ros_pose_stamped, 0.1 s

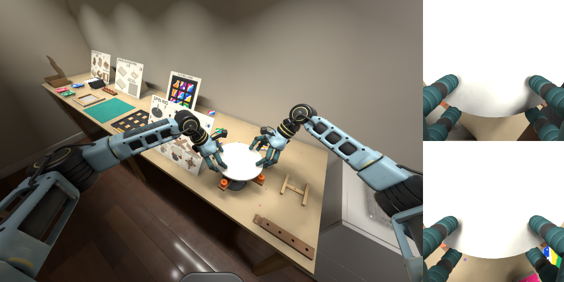R 526 -196 166, -5 49 -87, 99 11 0, 71, tips 19 -43 131, 19 43 131, -19 43 131, -19 -43 131. L 507 -31 167, 6 -49 -87, -99 -11 0, 70, tips 19 43 131, 19 -43 131, -19 -43 131, -19 43 131. Base. Head 0 43. Camera 138 -1 616, 73 0 -68, 0 -100 0
right_pose: {position: {x: 0.5260, y: -0.1960, z: 0.1664}, orientation: {x: -0.644, y: -0.721, z: -0.171, w: 0.190}}
right_gripper: {position: 0.0705}
right_thumb: {thumb_x: 0.0186, thumb_y: -0.0433, thumb_z: 0.1315}
right_index: {index_x: 0.0186, index_y: 0.0434, index_z: 0.1313}
right_middle: {middle_x: -0.0186, middle_y: 0.0431, middle_z: 0.1311}
right_ring: {ring_x: -0.0186, ring_y: -0.0429, ring_z: 0.1311}
left_pose: {position: {x: 0.5074, y: -0.0310, z: 0.1665}, orientation: {x: 0.721, y: -0.645, z: 0.190, w: 0.168}}
left_gripper: {position: 0.0697}
left_thumb: {thumb_x: 0.0186, thumb_y: 0.0429, thumb_z: 0.1309}
left_index: {index_x: 0.0186, index_y: -0.0430, index_z: 0.1312}
left_middle: {middle_x: -0.0186, middle_y: -0.0431, middle_z: 0.1311}
left_ring: {ring_x: -0.0186, ring_y: 0.0427, ring_z: 0.1310}
base: {forward: 0.0000, left: 0.0000, turn_left: 0.000}
head: {pan: 0.001, tilt: 0.750}

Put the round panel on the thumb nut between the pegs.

right_pose: {position: {x: 0.5252, y: -0.1937, z: 0.1566}, orientation: {x: -0.644, y: -0.721, z: -0.173, w: 0.191}}
right_gripper: {position: 0.0703}
right_thumb: {thumb_x: 0.0186, thumb_y: -0.0436, thumb_z: 0.1315}
right_index: {index_x: 0.0186, index_y: 0.0433, index_z: 0.1313}
right_middle: {middle_x: -0.0186, middle_y: 0.0385, middle_z: 0.1311}
right_ring: {ring_x: -0.0186, ring_y: -0.0382, ring_z: 0.1314}
left_pose: {position: {x: 0.5066, y: -0.0328, z: 0.1569}, orientation: {x: 0.720, y: -0.646, z: 0.192, w: 0.169}}
left_gripper: {position: 0.0702}
left_thumb: {thumb_x: 0.0186, thumb_y: 0.0431, thumb_z: 0.1309}
left_index: {index_x: 0.0186, index_y: -0.0434, index_z: 0.1312}
left_middle: {middle_x: -0.0186, middle_y: -0.0375, middle_z: 0.1315}
left_ring: {ring_x: -0.0186, ring_y: 0.0386, ring_z: 0.1310}
base: {forward: 0.0000, left: 0.0002, turn_left: 0.001}
